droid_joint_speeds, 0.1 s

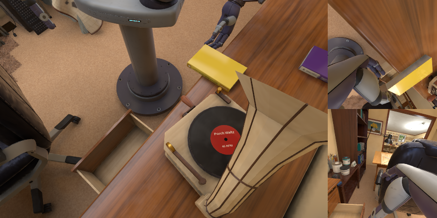R joints -40 24 110 97 -53 -43, 486 -30 1010, 43 25 -87, 76 -63 19, 106, tips 16 -12 136, 28 115 137, 5 116 138, -18 116 134. L joints 98 34 130 64 53 -9, 156 417 772, 91 -41 -1, -1 -4 100, 52, tips 17 -19 137, 26 -86 138, 6 -89 138, -15 -89 134. Camera 723 420 1320, -38 -17 -91, -30 95 -5

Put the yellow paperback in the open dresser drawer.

[0.00, 0.00, -0.01, 0.00, 0.00, 0.00, 0.00, 0.000, 0.000, 0.000, 0.000, 0.000, 0.000, 0.000, 0.000, 0.000, 0.000, 0.000, 0.000, 0.01, 0.04, -0.04, 0.02, 0.03, 0.05, 0.48, 0.000, 0.000, 0.000, 0.000, 0.000, 0.000, 0.000, 0.000, 0.000, 0.000, 0.000, 0.000]
